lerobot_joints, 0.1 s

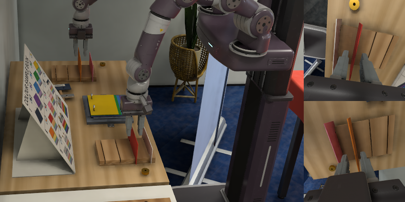R joints 13 66 23 41 0 50 -102, 582 -310 106, 0 0 -100, 100 -1 0, 28. L joints 15 56 12 93 0 19 -104, 458 294 96, -1 0 -100, 100 2 -1, 28. Torso joints 826. Base. Camera 770 1662 996, -22 -84 -49, -97 21 9
{"right_j1.pos": 13.1, "right_j2.pos": 66.3, "right_j3.pos": 23.0, "right_j4.pos": 41.2, "right_j5.pos": -0.2, "right_j6.pos": 49.6, "right_j7.pos": -102.2, "right_grip.pos": 30, "left_j1.pos": 14.9, "left_j2.pos": 55.7, "left_j3.pos": 12.2, "left_j4.pos": 93.4, "left_j5.pos": 0.0, "left_j6.pos": 19.1, "left_j7.pos": -104.0, "left_grip.pos": 29, "t1.pos": 825.5, "forward.pos": 0.0, "left.pos": 0.0, "turn_left.pos": 0.0}

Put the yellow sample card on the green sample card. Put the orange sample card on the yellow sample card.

{"right_j1.pos": 12.9, "right_j2.pos": 68.7, "right_j3.pos": 22.5, "right_j4.pos": 39.8, "right_j5.pos": -0.1, "right_j6.pos": 48.6, "right_j7.pos": -102.1, "right_grip.pos": 30, "left_j1.pos": 14.8, "left_j2.pos": 57.8, "left_j3.pos": 12.6, "left_j4.pos": 92.0, "left_j5.pos": 0.2, "left_j6.pos": 17.7, "left_j7.pos": -104.1, "left_grip.pos": 29, "t1.pos": 825.7, "forward.pos": 0.0, "left.pos": 0.0, "turn_left.pos": 0.0}
